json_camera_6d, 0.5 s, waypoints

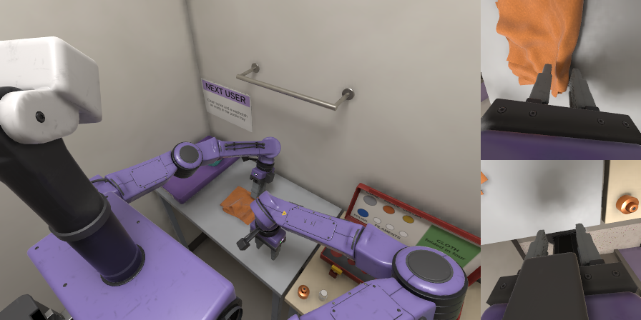R 85 278 777, 7 73 68, 74 42 -53, 47. L 69 139 1028, -19 88 43, 64 -22 73, 30. Base. Camera 1638, -7 -73 -68
{"right": {"position": [0.085, 0.278, 0.777], "rotation": [0.669, -0.536, 0.515, 0.740, 0.417, -0.528], "gripper": 0.047}, "left": {"position": [0.069, 0.139, 1.028], "rotation": [-0.741, -0.418, 0.525, 0.643, -0.221, 0.733], "gripper": 0.030}, "base": [0.000, 0.000, 0.000]}

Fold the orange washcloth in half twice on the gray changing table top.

{"right": {"position": [0.085, 0.278, 0.777], "rotation": [0.669, -0.536, 0.515, 0.740, 0.417, -0.528], "gripper": 0.047}, "left": {"position": [0.054, 0.110, 0.982], "rotation": [-0.724, -0.429, 0.540, 0.688, -0.406, 0.601], "gripper": 0.030}, "base": [0.000, 0.000, 0.000]}
